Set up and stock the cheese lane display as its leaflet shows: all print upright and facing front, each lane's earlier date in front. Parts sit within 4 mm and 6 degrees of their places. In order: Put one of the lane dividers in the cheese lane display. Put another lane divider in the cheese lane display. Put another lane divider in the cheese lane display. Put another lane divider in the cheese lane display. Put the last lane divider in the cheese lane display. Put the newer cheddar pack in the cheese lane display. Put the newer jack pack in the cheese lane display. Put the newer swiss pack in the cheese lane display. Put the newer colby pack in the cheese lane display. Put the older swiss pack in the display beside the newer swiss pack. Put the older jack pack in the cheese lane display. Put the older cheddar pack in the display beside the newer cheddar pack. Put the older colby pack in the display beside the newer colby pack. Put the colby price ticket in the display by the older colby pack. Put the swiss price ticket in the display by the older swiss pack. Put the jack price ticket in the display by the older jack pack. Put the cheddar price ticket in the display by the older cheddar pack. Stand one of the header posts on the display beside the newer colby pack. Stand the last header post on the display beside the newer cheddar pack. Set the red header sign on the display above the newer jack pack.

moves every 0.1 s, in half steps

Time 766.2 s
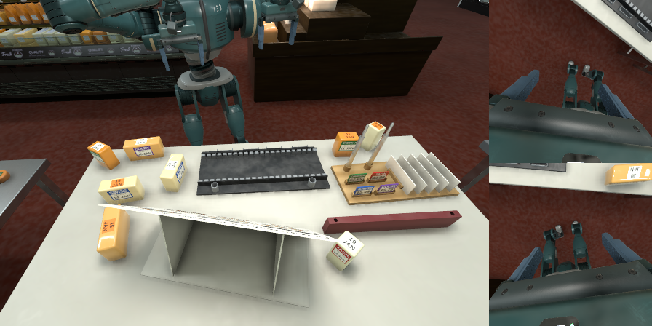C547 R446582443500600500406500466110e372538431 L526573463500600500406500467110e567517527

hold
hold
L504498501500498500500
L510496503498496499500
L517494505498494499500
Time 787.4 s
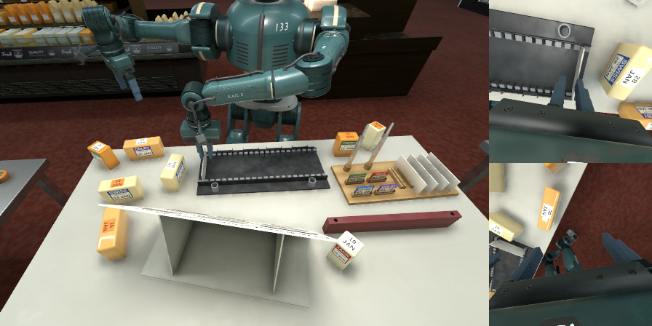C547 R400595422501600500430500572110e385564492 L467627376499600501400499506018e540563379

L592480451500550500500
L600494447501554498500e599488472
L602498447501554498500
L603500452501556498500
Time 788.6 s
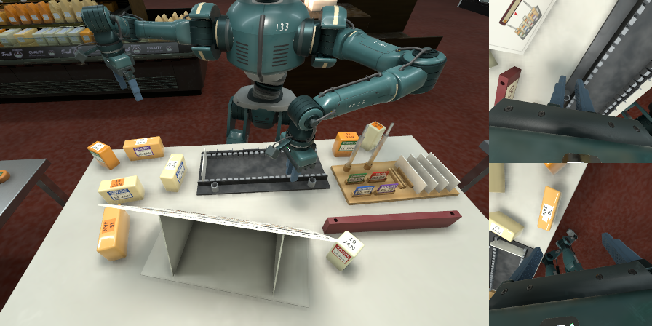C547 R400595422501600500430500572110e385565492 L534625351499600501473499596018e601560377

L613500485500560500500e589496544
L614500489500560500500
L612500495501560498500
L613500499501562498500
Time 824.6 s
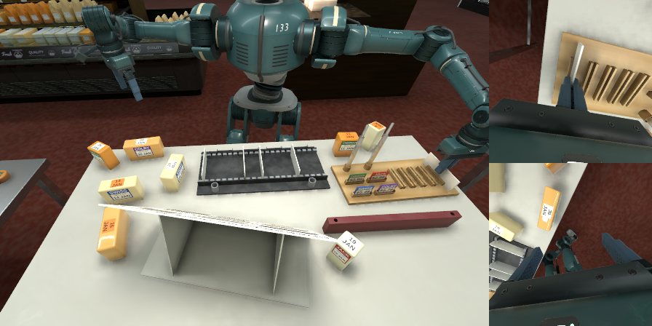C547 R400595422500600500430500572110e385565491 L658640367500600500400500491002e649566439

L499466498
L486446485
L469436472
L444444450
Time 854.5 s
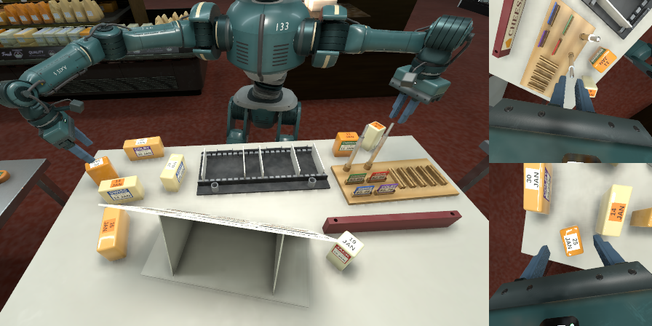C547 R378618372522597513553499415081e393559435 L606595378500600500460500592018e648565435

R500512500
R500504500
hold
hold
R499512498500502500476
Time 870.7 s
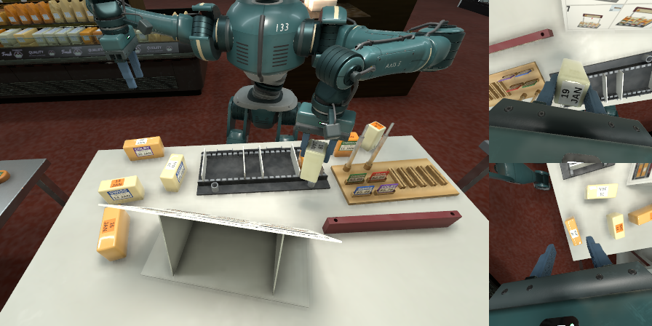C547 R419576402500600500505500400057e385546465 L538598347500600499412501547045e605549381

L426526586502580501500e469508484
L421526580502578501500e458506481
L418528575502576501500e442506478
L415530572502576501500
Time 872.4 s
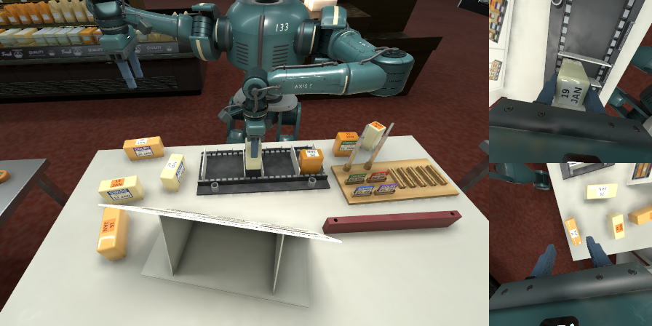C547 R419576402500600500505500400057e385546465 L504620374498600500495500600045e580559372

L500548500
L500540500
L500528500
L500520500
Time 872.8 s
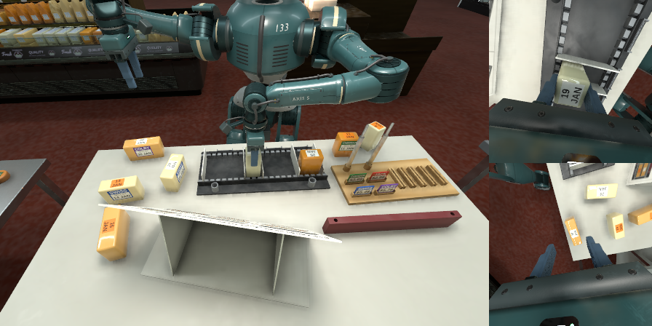C547 R419576402500600500505500400057e385546465 L504629374498600500495500600045e579563372

L500516500
hold
hold
L502502501500500500512
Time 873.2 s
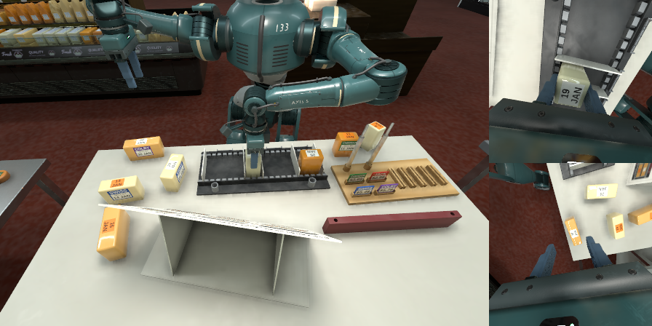C547 R419576402500600500505500400057e385546465 L504631373498600500495500600045e579564372

hold
hold
hold
L500498500
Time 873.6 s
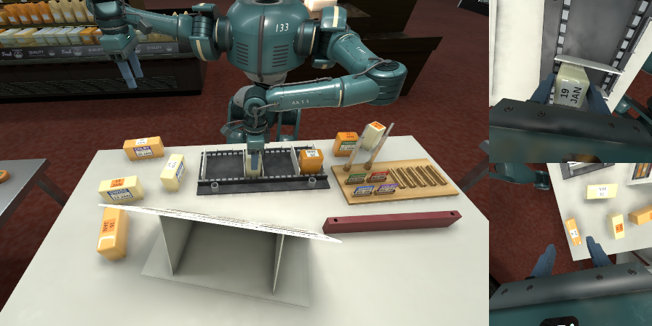C547 R419576402500600500505500400057e385546465 L504631374498600500495500600057e579565372

R504496493500492500500 L500484500
R507496483500480500500 L500468500
R517522465500460500500e506488475 L500452500
R523556451500440500500e507494462 L501442498
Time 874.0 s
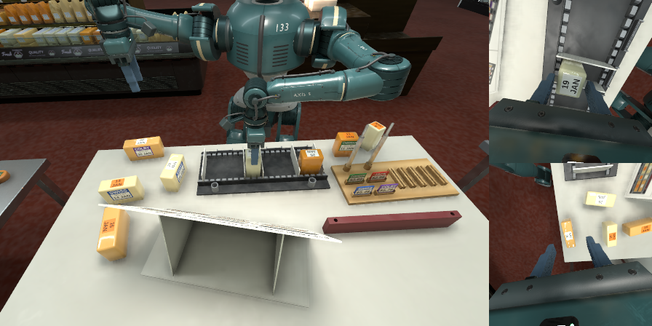C547 R422578398500600500526500403057e386544462 L504623374498600500495500600057e580562372

R528578442500430500500e508500452 L506432500500502500500
R529584438498426499500 L517428499500506500500
R531586438498426499500 L546428501500516500500
R531588440498426499500 L575434502501524498500
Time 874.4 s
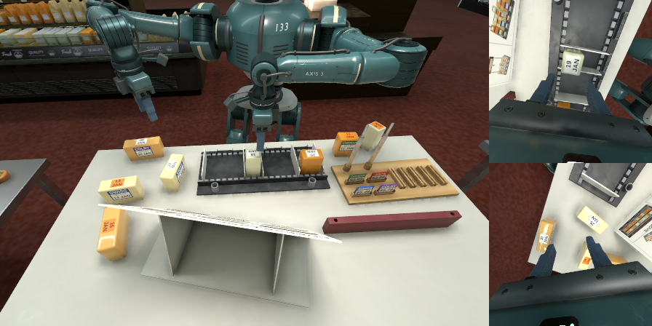C547 R428596385500600501571500430057e388545450 L510609374497600500503500600057e585555373

R531588440498426501500 L593442503501530498500
R529586440498428501500 L599448503501534498500e595482531
R526586443500434500500 L601454504501534498500e595482539
R522584450500442500500 L603458504501534498500
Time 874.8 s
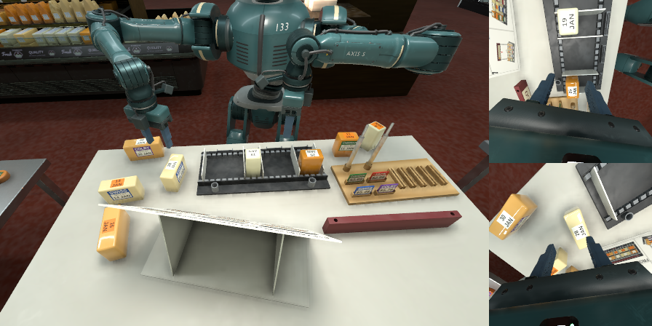C547 R434614373500600501596500473057e393550437 L531598375498600500526501596057e604550380

R514568469498462499500 L605462505501536498500
R509546484498480499500 L606466503501536498500
R502522494 L608470504501536498500
R501508498 L610474504501536498500
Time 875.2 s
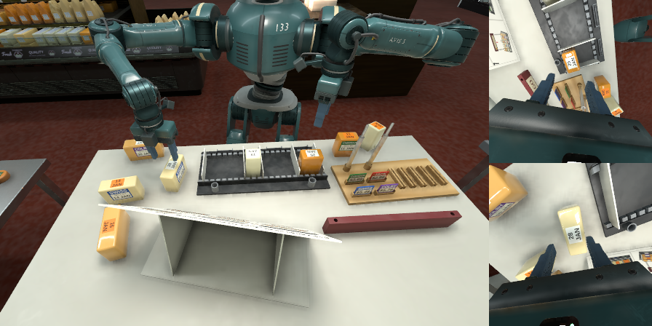C547 R436623370500600501599500486057e395554432 L554591376499600500551501586057e623552392

R500500500 L610480504501538498500
L610484504501538498500
L610490504501538498500
L612494503501538498500
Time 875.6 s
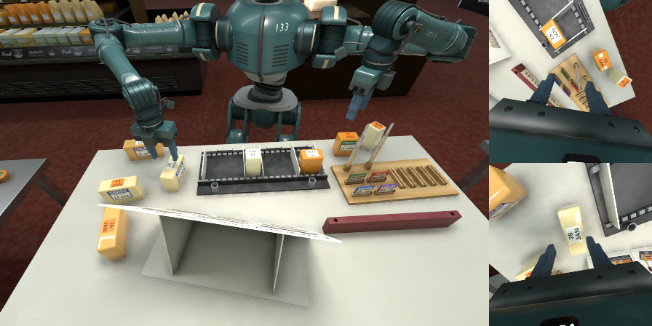C547 R436623370500600500599500486057e395554432 L577588377499600500572501569057e638557409

L612500503501538498500
L610504502501538498500
L606514503501536498500
L597522505501532498500
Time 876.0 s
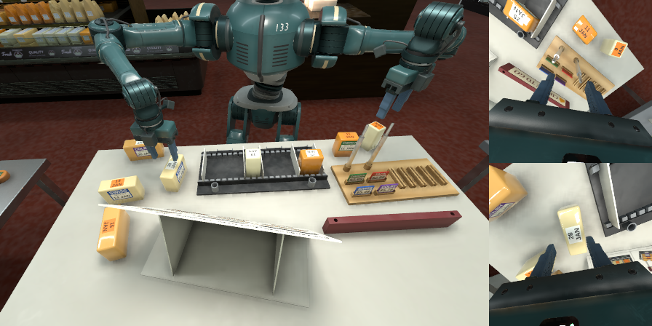C547 R436623370500600500599500486057e395554432 L599590378500600500588500548057e646562427

L566530503500524500500
L531532501500512500500
L509520499
hold
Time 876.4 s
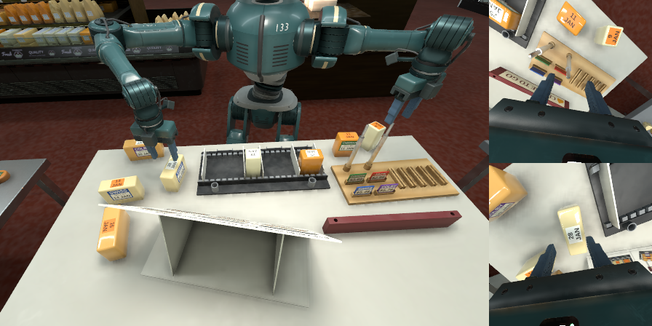C547 R436623370500600500599500486057e395554432 L606595378500600500591500541057e648564435

L500500500
hold
R502502501
R506512502e504496495
R511524504500498500500
R512540502
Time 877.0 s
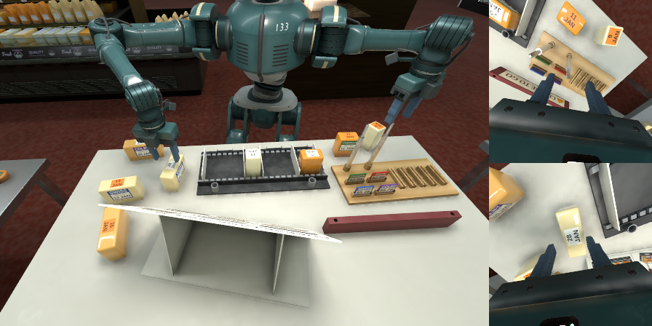C547 R437624370500600500599500486057e395554431 L606595378500600500591500541057e648563435

R508554502
R502558501
R500554500
R500544500
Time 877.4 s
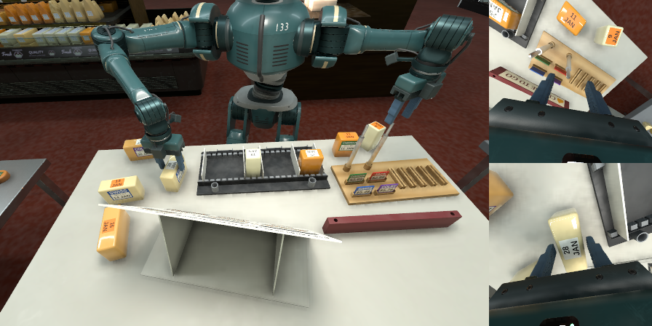C547 R438636371501600500599499487057e396559429 L606595378500600500591500541057e648564435

R500530500
R500516500
hold
hold
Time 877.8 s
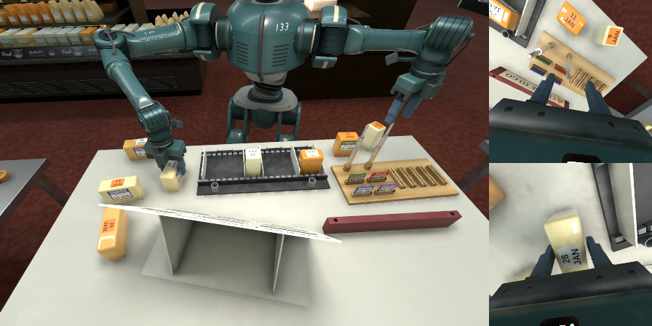C547 R438641371501600500599499487057e396561429 L606595378500600500591500541057e648564435

hold
R500498500499500502496
hold
R500500500500500500496
hold
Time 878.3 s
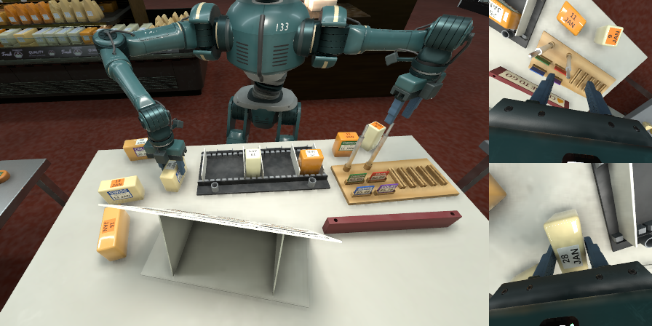C547 R438640371500600500599500487050e397561429 L606595378500600500591500541057e648564435

R500500500500500500496
hold
R500500500500500500496
hold
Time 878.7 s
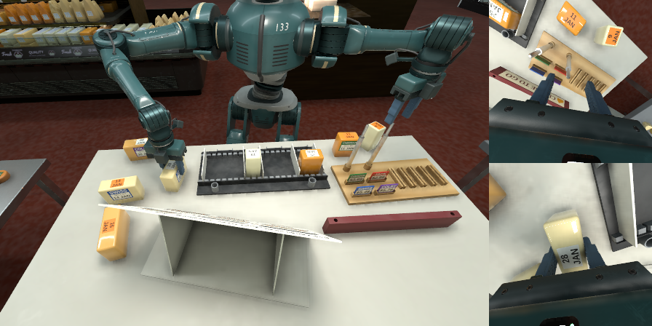C547 R438640371500600500599500487045e397561429 L606595378500600500591500541057e648564435

hold
hold
R500492500500500500496
R500478500
R513454500500494500500
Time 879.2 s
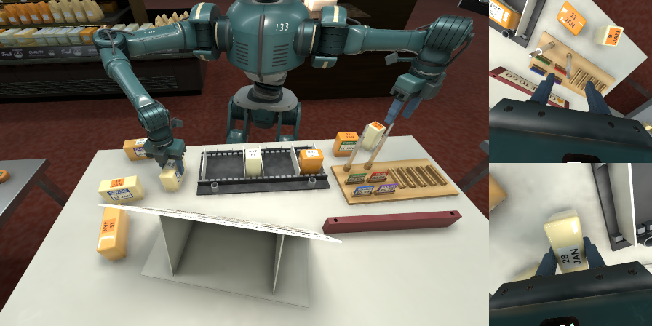C547 R438639371500600500599500487045e396560429 L606595378500600500591500541057e648564435

R531430501500484500500
R552416499500470500500 L502500501500502500500
R571420501500460500500e525462474
R583430502500454500500e530460470
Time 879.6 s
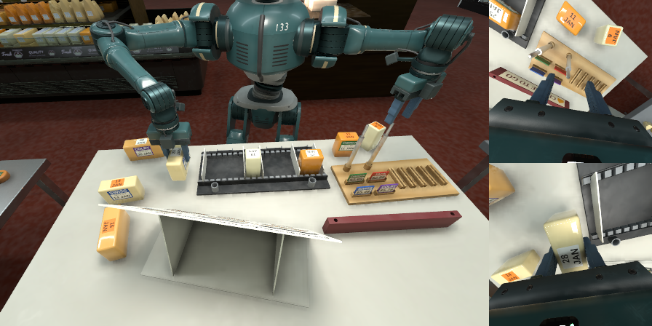C547 R446626371500600500600500502045e399554426 L606595378500600500591500541057e648564435

R587436502500450500500e536464465
R589440502500448500500e541468462
R593444503500448500500
R595448504500446500500
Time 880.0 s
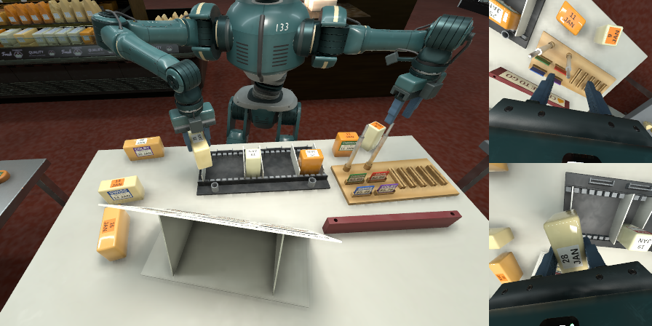C547 R466612372500600500591500542045e408547418 L606595378500600500591500541057e648564435

R597452503500444500500
R600458501501442498500
R602466502500442500500
R604472502500442500500
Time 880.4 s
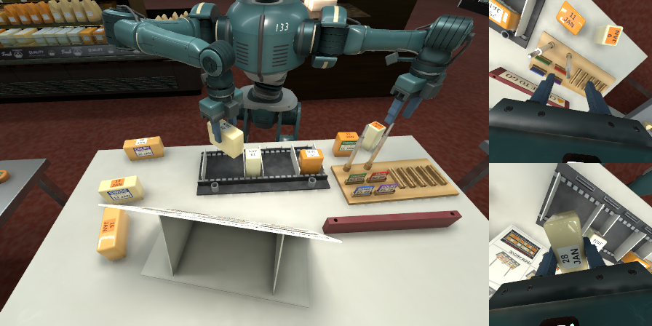C547 R484604373500600500570500572045e421543409 L606595378500600500591500541057e648564435

R605480505500440500500
R605488505500438500500e584494465
R608494504500438500500e589498469
R604504502500442500500e588508472
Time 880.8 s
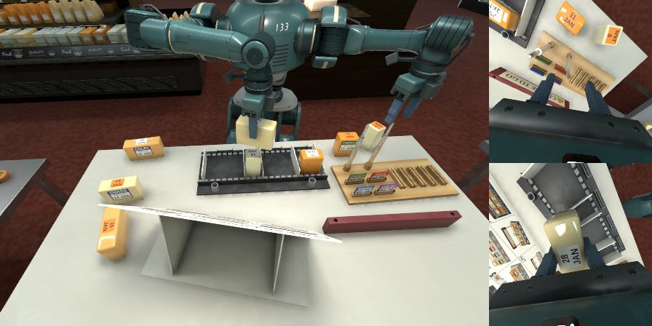C547 R509600374499600500527500596045e440542401 L606595378500600500591500541057e648564435

R597516503501444498500e584514478
R575526502501456498500e565518484
R542530500498476499500
R515524500498492499500
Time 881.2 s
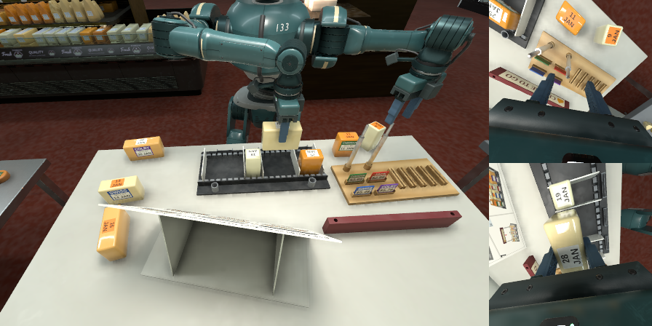C547 R525606375500600500496500600045e454546398 L606595378500600500591500541057e648564435

hold
hold
R500498500500500500500
R500498500
R502500501
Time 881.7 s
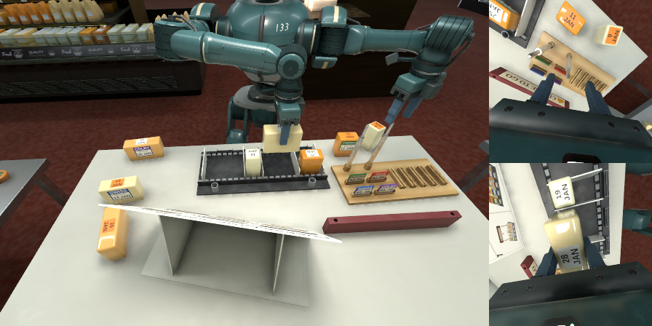C547 R526607375500600500495500600045e454547398 L606595378500600500591500541057e648564435

R507506504
R510520507
R508536507
R503548503
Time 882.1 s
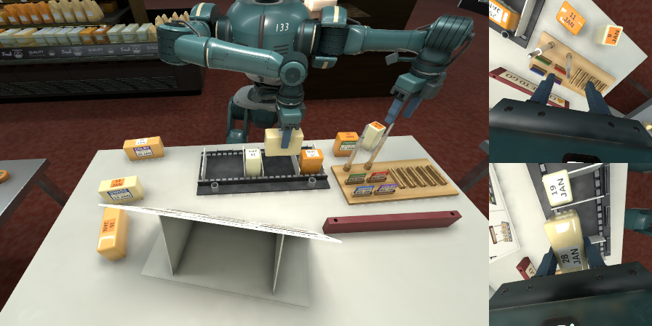C547 R527613376500600500495500600045e455549397 L606595378500600500591500541057e648564435

R500554500
R498558499
R500558500
R500558500
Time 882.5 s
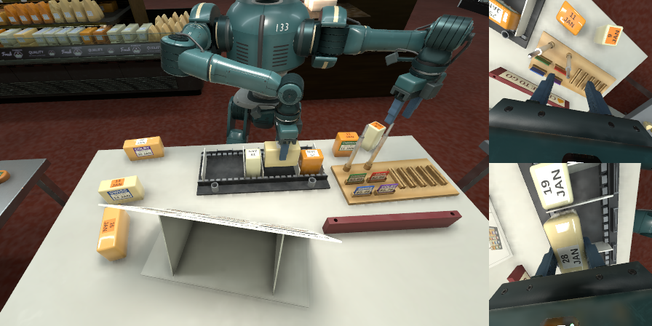C547 R527625376500600500495500600045e456555396 L606595378500600500591500541057e648564435

R500556500
R498550499
R500540500
R500528500
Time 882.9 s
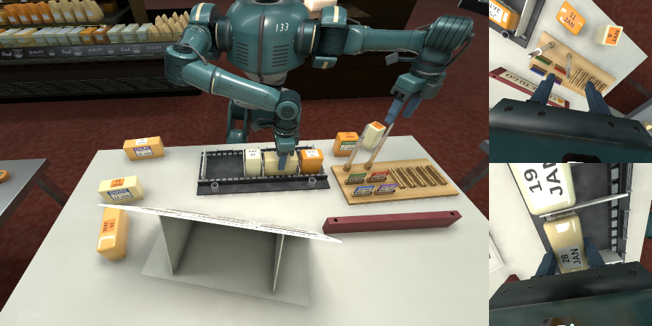C547 R527636376501600500495500600045e457561396 L606595378500600500591500541057e648564435

R500520500
R498512499
hold
R499504502
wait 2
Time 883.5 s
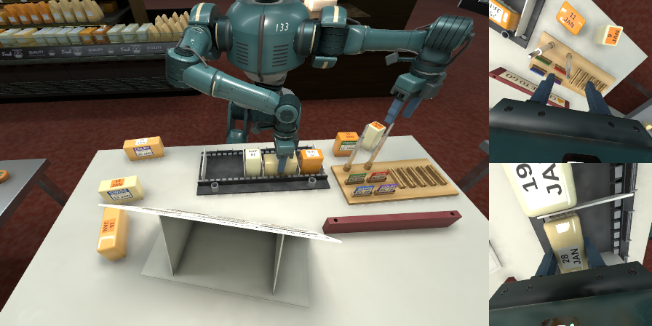C547 R527638376501600500495500600045e457563395 L606595378500600500591500541057e648564435

R499506502500498500512
hold
hold
hold
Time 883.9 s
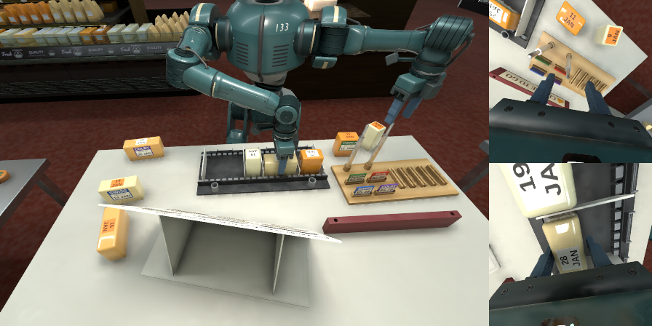C547 R527638376500600500494500600057e457563395 L606595378500600500591500541057e648564435

R500492500
R501478498
R501460498
R500446500
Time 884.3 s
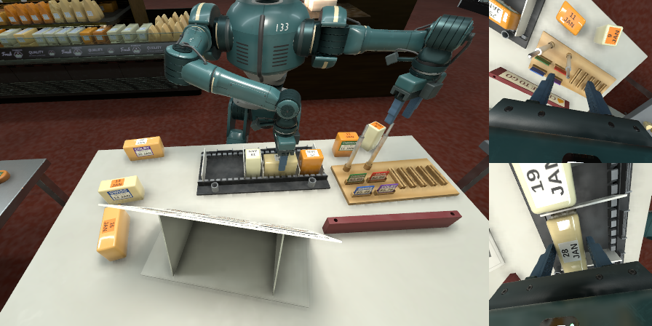C547 R527633376500600500494500600057e456561396 L606595378500600500591500541057e648564435

R498436501500504500500
R493430504500508500500
R470432508501522498500
R437440514501542498500
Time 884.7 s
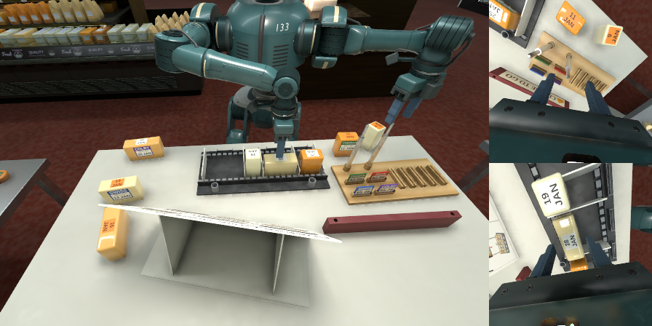C547 R523619377501600500506500600057e452554397 L606595378500600500591500541057e648564435

R411458519500560500500 L498500499
R399478523502570501500
R394494524502574501500
R392502525502576501500
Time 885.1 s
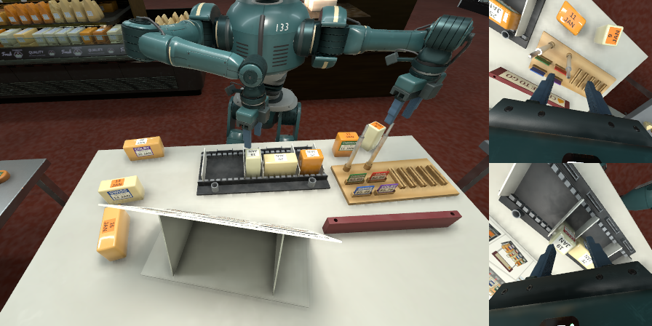C547 R502614381501600500553500585057e432548402 L606595378500600500591500541057e648564435

R392506525502576501500e407484551
R394506524500574500500e412488557
R394506524500574500500
R392506524502574501500
